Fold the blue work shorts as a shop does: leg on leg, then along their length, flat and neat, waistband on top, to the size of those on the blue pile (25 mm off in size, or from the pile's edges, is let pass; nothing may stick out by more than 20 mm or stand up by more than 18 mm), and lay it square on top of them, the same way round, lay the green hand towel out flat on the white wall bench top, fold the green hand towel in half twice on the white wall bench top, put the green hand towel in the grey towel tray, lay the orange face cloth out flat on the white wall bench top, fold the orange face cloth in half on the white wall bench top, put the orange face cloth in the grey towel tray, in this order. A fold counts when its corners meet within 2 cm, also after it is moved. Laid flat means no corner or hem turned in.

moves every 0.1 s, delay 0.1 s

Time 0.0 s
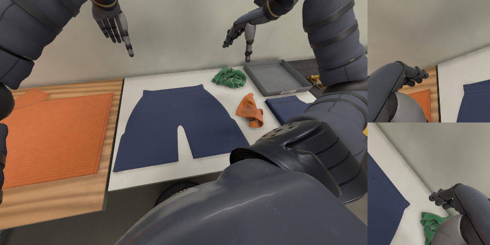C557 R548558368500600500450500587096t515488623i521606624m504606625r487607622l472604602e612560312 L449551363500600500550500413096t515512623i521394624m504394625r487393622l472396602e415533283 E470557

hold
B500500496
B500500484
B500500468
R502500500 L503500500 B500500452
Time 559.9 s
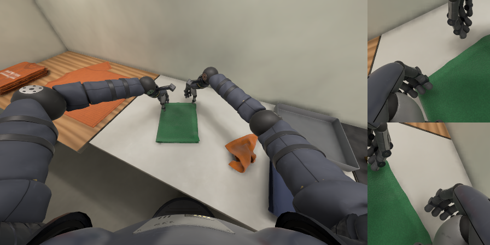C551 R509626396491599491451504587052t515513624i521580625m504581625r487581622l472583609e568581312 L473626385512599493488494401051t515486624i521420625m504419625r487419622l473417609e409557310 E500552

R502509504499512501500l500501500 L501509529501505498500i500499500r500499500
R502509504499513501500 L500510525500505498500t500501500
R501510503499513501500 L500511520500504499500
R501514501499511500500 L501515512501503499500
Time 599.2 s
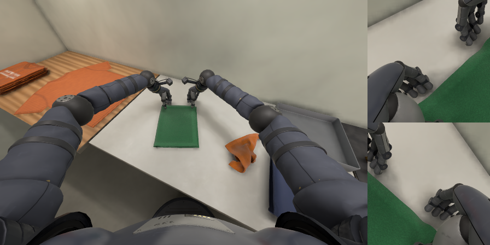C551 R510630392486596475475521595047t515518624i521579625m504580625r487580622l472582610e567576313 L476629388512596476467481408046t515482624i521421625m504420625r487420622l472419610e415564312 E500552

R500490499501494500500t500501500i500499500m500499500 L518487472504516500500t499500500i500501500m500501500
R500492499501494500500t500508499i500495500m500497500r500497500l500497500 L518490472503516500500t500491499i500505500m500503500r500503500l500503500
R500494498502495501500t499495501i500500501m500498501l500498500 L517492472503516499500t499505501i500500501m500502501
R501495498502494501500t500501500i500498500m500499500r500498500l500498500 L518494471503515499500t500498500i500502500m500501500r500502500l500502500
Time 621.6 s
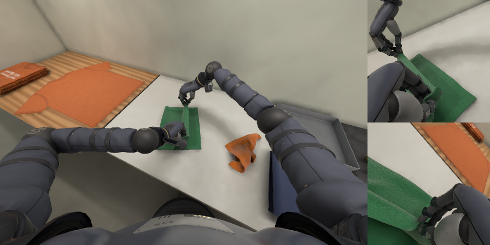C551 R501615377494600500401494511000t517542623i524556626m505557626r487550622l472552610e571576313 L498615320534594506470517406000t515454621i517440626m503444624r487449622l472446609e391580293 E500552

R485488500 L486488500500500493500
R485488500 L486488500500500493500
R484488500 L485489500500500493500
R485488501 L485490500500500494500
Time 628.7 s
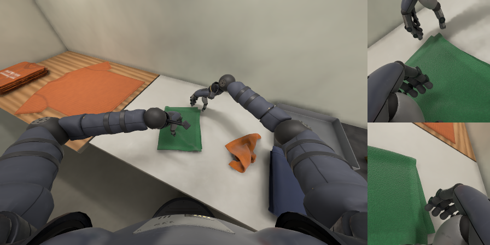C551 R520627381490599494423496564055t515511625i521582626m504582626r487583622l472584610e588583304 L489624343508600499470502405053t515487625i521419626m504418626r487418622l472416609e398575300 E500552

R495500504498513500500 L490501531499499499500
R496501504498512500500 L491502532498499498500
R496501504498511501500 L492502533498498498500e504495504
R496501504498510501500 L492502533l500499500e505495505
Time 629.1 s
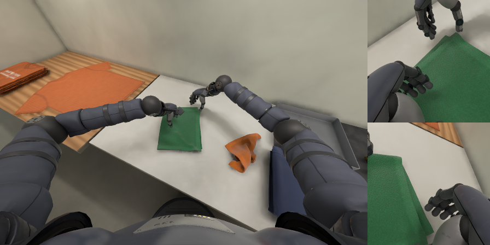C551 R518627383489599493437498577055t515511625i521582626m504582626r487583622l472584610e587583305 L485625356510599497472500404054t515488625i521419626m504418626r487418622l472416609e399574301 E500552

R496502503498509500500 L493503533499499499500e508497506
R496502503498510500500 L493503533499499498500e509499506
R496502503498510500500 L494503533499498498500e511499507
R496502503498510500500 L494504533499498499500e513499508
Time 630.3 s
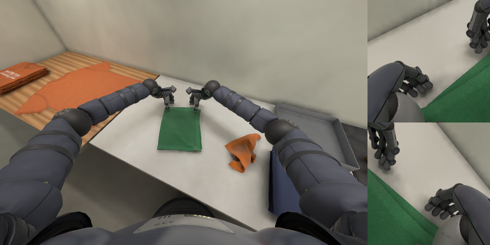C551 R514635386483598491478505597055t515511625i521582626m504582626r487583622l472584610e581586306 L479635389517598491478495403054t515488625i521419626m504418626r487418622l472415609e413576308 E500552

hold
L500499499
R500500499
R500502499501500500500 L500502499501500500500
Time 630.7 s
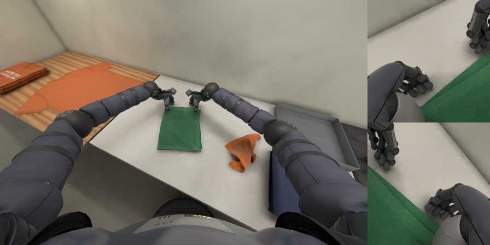C551 R514635387483598491477505597056t515511625i521582626m504582626r487583622l472584610e581586306 L479635389517598491478495403054t515488625i521419626m504418626r487418622l472415609e413576308 E500552

R501504499502500501500t500503500i500497500m500497500r500497500l500497500 L500503499502500500500t500497500i500503500m500503500r500503500l500503500
R501503498t501508499i499496499m500497499r500493500l500494500 L500503498t501493499m500502499r500506500l500507500
R501501497500500500500t500502500i500497500m500496500r500497500l500499500 L499501497500500500500t500497500i500503500m500504500r500503500l500502500
R501501497499500499500t500504500i500496500m500496500r500496500l500497500 L499501497499500500500m500501500r500505500l500505500
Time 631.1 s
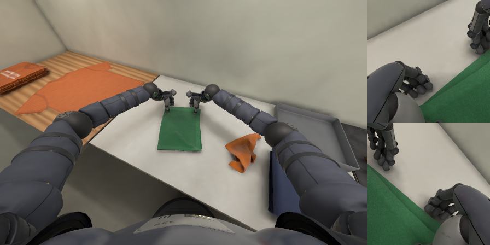C551 R514636386483598493477503597049t516515624i521579625m504579625r487578622l472580610e582587305 L479636389517598493478497403049t515485624i521421626m504420625r487422622l472420609e412577308 E500552

R500501497t500512499i500493500m500496500r500495500l500495500 L499501497t500490499i500506499m500504500r500505499l500505500
R500501497499500500500t501526494i499486498m500493498r500494500l500493500 L500501497499500500500t500498500i500504500r500504499l500502500
R501501497499500500500t503537488i499480495m500489497r500494500l500494500 L499501496498500500500t500496500i500505500m500505500r500505500l500504500
R501501497498500500500t503532488i500482495m500488497r500494500l500494500 L499501497t500497500i500504500m500505500l500504500
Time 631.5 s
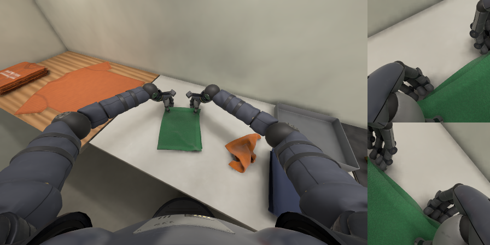C551 R515636384483598491477505597025t516531622i521569624m504573624r487573622l472575610e583587305 L478636387517598491478495403039t515479624i521426625m504424625r487426621l472423610e412577307 E500552

R501501497t502519492i500486496m500489498r500493500l500493500 L499501497498500501500i500505500m500505500r500505500
R501500497498500499500t501513495i500488497m500492499r500493500l500493500 L499501497498500501500t500497500i500505500m500505500r500504500l500505500
R501500497497500499500t500508497i500490498m500495500r500494500l500494500 L500500497497500501500t499497500i500505500m500505500r500506500l500505500
R500500497497500499500t499502500i500493499m500497500r500494500l501495499 L499500497t499497500i500505500m500505500l500505500
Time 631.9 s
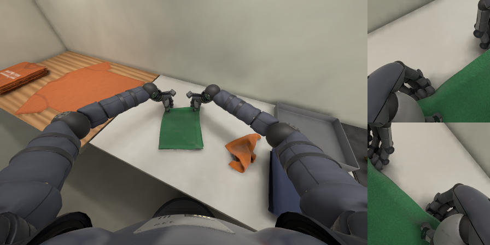C551 R515637383484598489477508597004t518544619i521563623m504563623r487565622l472567610e582587305 L478636386516598488478492403030t516476624i521431625m504430625r487432622l472429610e412577307 E500552

R500500497498500500500t499499502i500495500m501498501l501495499 L499501497498500500500t500497500i500505500m500505500
R500501498499500500500t499499501r500496500 Lt500496500
Rt499499501l500497500 Lt500498500i500501500m500501500r500501500l501502500
Rt498499501m500497500r500497500l500497500 Lt501486497i499508498m500504499r500505500l501506500
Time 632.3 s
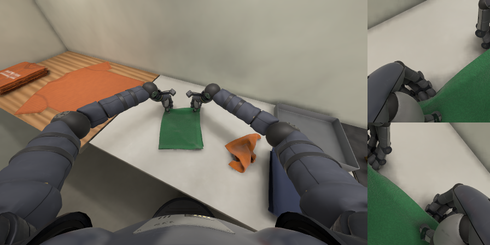C551 R515636382484598486478510597006t517541621i521562625m504562625r487560622l473562609e582587305 L478636385516598486478490403022t515472624i521436625m504435625r487435622l472433610e411577307 E500552

Rt498498501i500496499 Lt502475491i499514495m500507497r500506500
Rt498497502i500497500m500498500 Lt502475491i499514495m500508497l500505500
Rr500499500 Lt501486495i500509498m500505499r500504500l500504500
Rt499498501r500499500l500499500 Lt500492498i500507499m500502500
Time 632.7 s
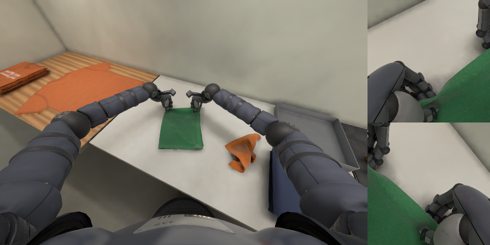C551 R515636382485598486478510597008t517538622i521561625m504561625r487557622l473559609e582587305 L478636384516598486478490403005t516461621i520441624m504440623r487441622l473439610e412577307 E500552

Rr500498500 Lt500495499i500506499r500502500
Rt499498501m500498500l500498500 Lt500496499i500505499m500502500r500503500l500502500
Rt499497501i500499500m500499500 Lt500498500i500504499l500502500
L500500500t499500500i500503499m500501500
Rr500499500 Lt499501500m500501500r500502499l500502500
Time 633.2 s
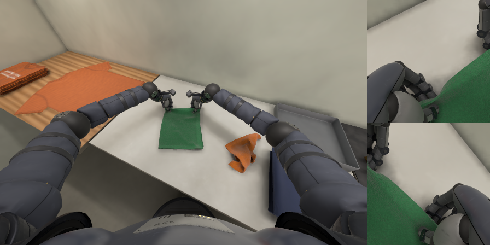C551 R515636382485598486478510597009t517536623i521560625m504560625r487555622l473557609e582587305 L478636385516598486478490403008t516464623i521441625m504441625r487445622l473443610e412577307 E500552

Rt499498501 Lt499501500
Rt499498501 Lt499501501i500501500
Lt499501500
Lt499501500
R500501501498500499500t499498500r500502500l500502500 L500500501499500501500t499501500i500501500m500499500r500498500l500497500
R500501502497500499500t499500500l500501500 L500500502497500501500r500497500l500496500
R500501501t499507498i500495499m500498499r500500499l500500501 Lt500491498i500505499m500502500r500501500l500500499
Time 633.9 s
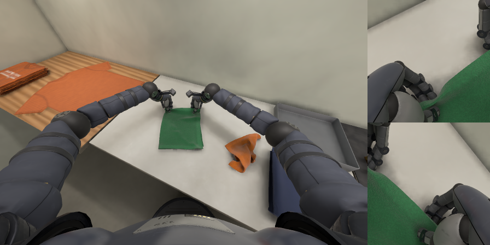C551 R515636382485598484478512597010t516535624i521560625m504560625r487556622l473558609e581586306 L478636385515598485478488403010t516466624i521442625m504441625r487445621l472443610e413576308 E500552

R500501500499500500500t500516495i499492497m500496498r500499500 L500501500498500501500t501481494i499510497m500505499r500502500
R501501499499500500500t501521492i499489496m500494498l500499500 Lt502476491i499512495m500506498l500502500
Rt501518493i499491496 L500500500500500500500t502480492m500506497r500502500l500502500
Rt501516494i500491497m500496499r500499500l500499500 Lt501484494i500510496m500505498
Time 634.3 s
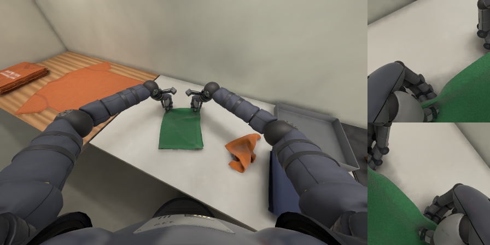C551 R515636382485597483478514596005t516538623i521558625m504558624r487555622l473557609e581586306 L478636385515597482478486404005t516462623i520442625m504442625r487446621l472444609e413576309 E500552

Rt502521491i500488496m500494498l500499500 Lt502480492i500513495m501506498
Rt503530484i499483493m500492496 Lt504471485i499519492m501509496
Rt503531484i499482493m500491496r500499500 Lt504470485i499520492r500501500l500501500
Rt503531484 Lt503470485
Rl500499500 Lm500509496r500502500
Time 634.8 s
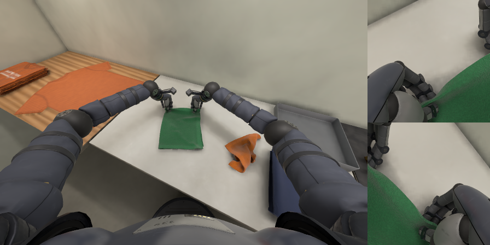C551 R515636382485597483478514596004t517539623i522558625m504558624r487554622l473556609e581586306 L478636385515597482478486403003t517461623i523442625m504443625r487447622l472445609e413576308 E500552

Rt503532483i497482492m501491496r500499500 Lt503469484i495520491m500510495l500501500
Ri497481492m501490496l500498500 Lr501502500
Rr500499500l500499500 Li496521491l500501500
Rr500499500 Lt505470484m501510496
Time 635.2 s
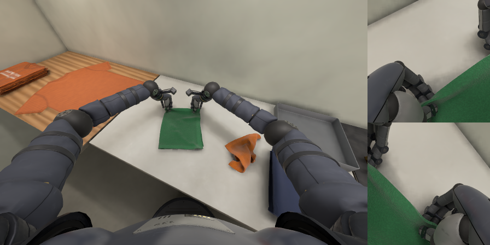C551 R515636382485597483478514596003t517540623i522558625m504557625r487553622l472555609e581586306 L478636385515597482478486403002t514460623i516442625m503443625r487448622l472447609e413576308 E500552

hold
Lr500501499
R500499500r500499500 L499500500t505469484i504522491r500502499l500501500
R500494501498500501500 L500496500498500499500m501510495
R500490501497500501500 L500491501
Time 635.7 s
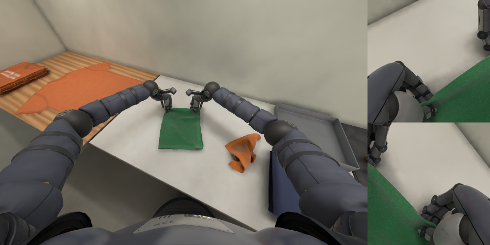C551 R515636382485597481478515596003t518539623i524558625m504557625r487552622l472554609e581586306 L478636385515597481478485404002t514460623i516442625m503444625r488449622l472448609e413576308 E500552

R500488500499500501500 L500489501499500499500
R500488499502500501500l500499500 L499489499502500499500e494493500
R500489498506500501500 L499490498506499499500
R500489498508500500500 L499490497508499500500
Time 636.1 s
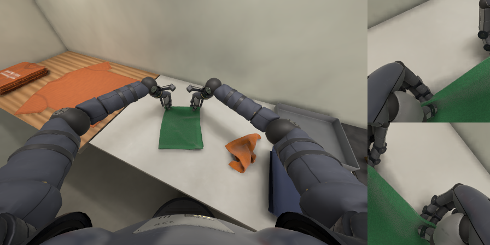C551 R515631382483597484478512597003t518540623i524558625m504557625r487552622l472554609e583585306 L478631385517597485478489403002t514460623i516442625m503444625r488449621l472448609e411574308 E500552

R500490497509500500500 L499491497509499500500
R500489497510501500500t502532483 L500490497510500500500
R500489496510501500500 L499489497510500500500
R500488496510500500500 L499488496510499500500
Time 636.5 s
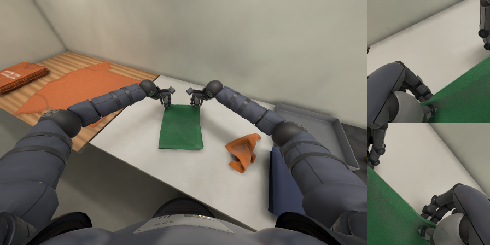C551 R515626381483599499479498598003t518540623i524558625m504557625r487552622l472553609e588586303 L477627384517599499479502402002t514460623i516442626m503444625r488449621l472448609e405573305 E500552

R500488496509500500500 L499488496509499500500
R501489497508501500500m500490495 L498489497508500500500m501511495
L499494498505500500500
R501499500501500500500i495479491
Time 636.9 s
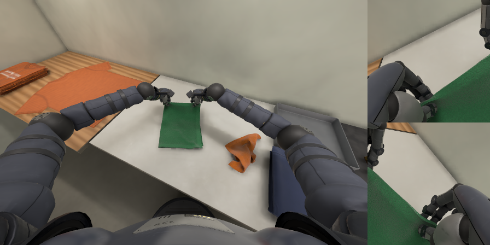C551 R515622381483598510479487597003t518541623i525559626m504557625r487552622l472553609e591587301 L477623383517598510479514403002t514460623i516441626m503444625r488449621l472448609e401574303 E500552

hold
L499500501
R501500500 Lt505469484
Rm501490496
R501499500501500500500 L498499500
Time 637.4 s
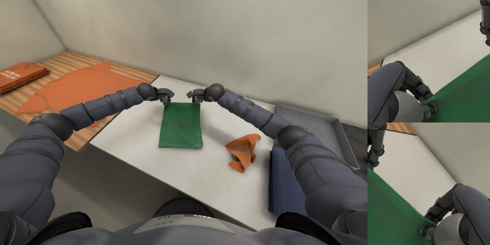C551 R515622381483598510479487597002t515541623i516560625m503557625r487552622l472553609e591587301 L477623383517598510479514403002t514459623i516441626m503444625r488449621l472448609e401574303 E500552

R501494499504500500500e505497499 L498494499504500500500
R501488497508500500500 L497488498508500500500
R501484496510500500500 L497485496510499500500r500501500
R501485495510501500500 L497484495510499500500i503524490l501501500
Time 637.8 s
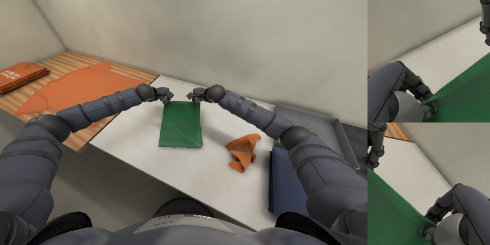C551 R514618380483597519478477595002t515541623i516560626m504557625r487552622l472553609e594587300 L477618382517597520479523405002t514459623i516441626m503444625r488449622l472448609e399574301 E500552

R501486494510501499500 L498486494510500500500
R501487493510500499500 L498487493511500500500e490502492
R501487491510500500500 L499487491510500500500t502469484m502512495r500501500
R501487489509500500500 L499487489509500500500
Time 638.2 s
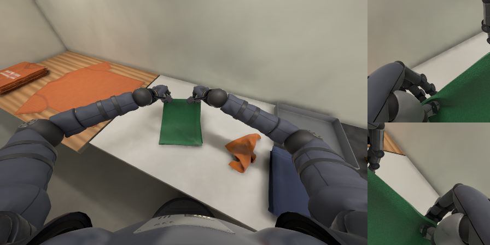C551 R515612377483593534479463590002t515542623i516560626m504557625r487552622l472553609e597588297 L476612380517592534479537410001t519459623i525441627m503444626r488450622l473449609e394575297 E500552

R500488488509500500500r500499500 L500489488509500500500
R500490487509500500500 L500491487509500500500r500502500l500501500
R500493486509500500500 L500494486509500501500m500512494
R500496484509500500500 L500496484509500500500
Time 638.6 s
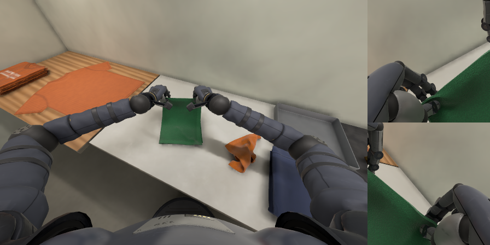C551 R515607372483587546479451585002t515542622i516560626m503557626r487551622l472553609e600591293 L476608375517587546479549415001t520458623i526440627m505444626r487451622l473450609e391579293 E500552

R501499483509500500500e507509488 L500499483509500500500i494525489
R500501483509500500500e507509487 L500501483509500500500
R500504484508500500500 L500504484508500500500i495526489
R501507485507500500500 L499507485507500500500
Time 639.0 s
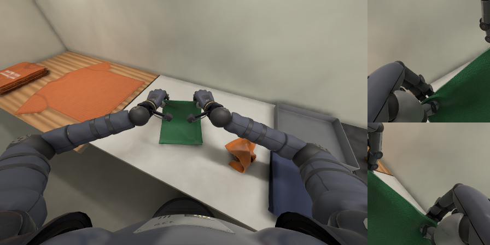C551 R515607366483580557479441578002t515542622i516561626m503558626r487551622l472553609e602596287 L476608368517580557479560423001t517458623i519440627m504444626r487452622l473450609e389584288 E500552

R501506490505500500500 L499506490505500500500
Lt502469483m501512494
hold
hold
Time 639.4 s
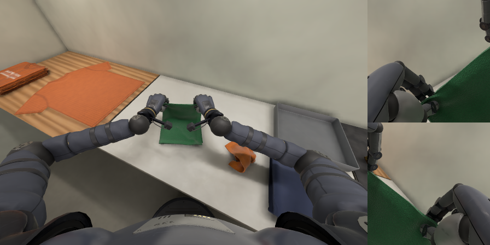C551 R515608363483578561478437575002t515543622i516561626m503558626r487551622l472553609e603598284 L476609365517577561479563425001t518458623i521440627m503444626r487452622l473450609e388586285 E500552

hold
hold
R501503496500501500500 L499503496e499499500
R501506493501501500500 L499506491501500500500e498502496
R500507491502500500500 L499507488502499500500e498505494
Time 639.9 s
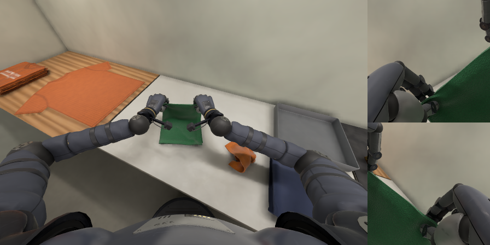C551 R515609362483577561479437575002t515543622i516561626m503558626r487551622l472553609e603599283 L476610364517577561479563426001t518458623i521440627m503444626r487452622l473450609e388586285 E500552

R500507490502500500500 L499507488502499500500
R501507489 L499507489
R501507490 L499508489
R501507490 L500507489
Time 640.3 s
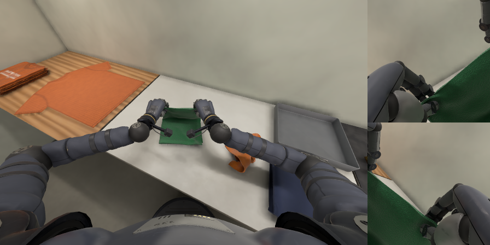C551 R515612358483576563479435573002t515543622i516561626m503558626r487551622l472553609e604601280 L476613359517576563480565427001t518458623i521440627m503444626r487452622l473450609e387589282 E500552

R501507490 L500507488499500501500
R501506490499500500500 L500507488
R501506489 L499506488499500500500
R501506489499500500500e503500496 L499507489499500500500
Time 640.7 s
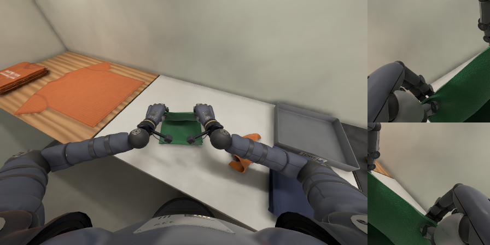C551 R515614353483576562479436573002t515543622i516561626m503558626r487551622l472553609e605603277 L476615354517576562479565427001t518458623i521440627m503444626r487452622l473450609e386591279 E500552

R500507489 L499507489499500500500
R500507490499501500500 L500507489499500500500
R501507490 L500507488499500500500
R501506490499500500500 L499507488
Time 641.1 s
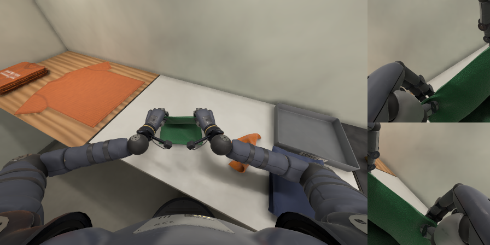C551 R515617349483577561479436574002t515543622i516561626m503558626r487551622l472553609e605604275 L477618349517577562479564426001t518458623i521440627m503444626r487452622l473450609e385592277 E500552

R501507490 L499506489499500500500
R500504494499500499500
L500502498
R501500500
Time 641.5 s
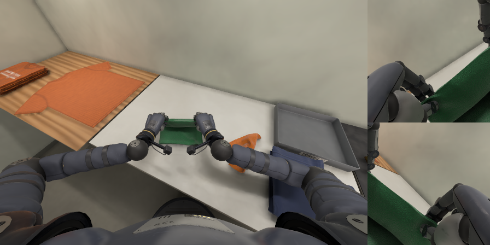C551 R515619345483578560479437575002t515543622i516561626m503558626r487551622l472553609e606605273 L476620346517577561479563425001t518458623i521440627m503444626r487452622l473450609e385593275 E500552

hold
hold
hold
hold
R500503497 L498503497499500501500
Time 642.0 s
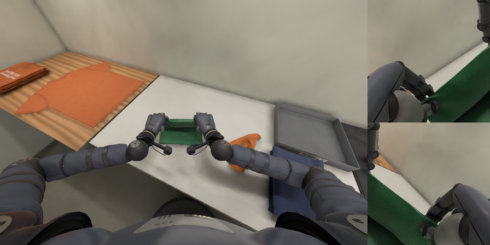C551 R515619345483578560479437575002t515543622i516561626m503558626r487551622l472553609e606605273 L476620346517577561480563425001t518458623i521440627m503444626r487452622l473450609e385593275 E500552

R499506494499500500500 L498505493e498498498
R499507493 L498507491499500500500e498499497
R499507493 L498507491
R499508493499501500500 L498508491499500500500
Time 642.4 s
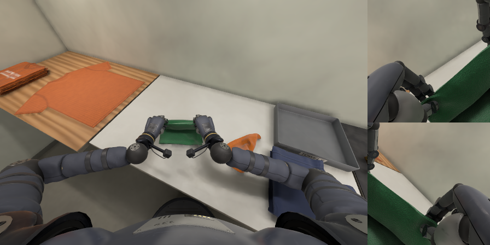C551 R514622342483578560478438575002t515543622i516561626m503558626r487551622l472553609e606606271 L476623342517578560479562425001t518458623i521440627m503444626r487452622l473450609e384593274 E500552

R500508494 L499508492
R500508494499500500500 L499508492498500500500
R501508495499500500500 L499508492
R501508495498500500500 L500508492
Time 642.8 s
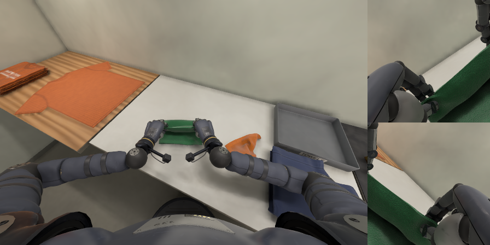C551 R514626340483579559479439576002t515543622i516561626m503558626r487551622l472553609e605608269 L476626339517579558479561423001t518458623i521440627m503444626r487452622l473450609e384595272 E500552

R501508496 L500508492
R501505498 L499506495499499500500
hold
hold
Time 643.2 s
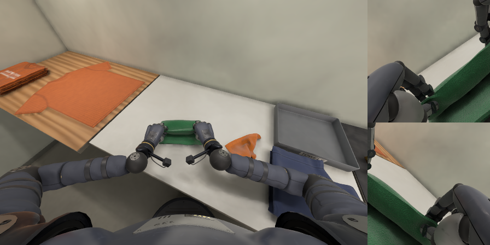C551 R514628338483580558479440577002t515543622i516561626m503558626r487551622l472553609e606608268 L476629336517580558480561423001t518458623i521440627m503444626r487452622l473450609e384596270 E500552

hold
R501496504 L500495506
R501491508501500500500e500495508 L500490511
R501489510e500494510 L499488514501500501500
R501489511e499495509 L499488515
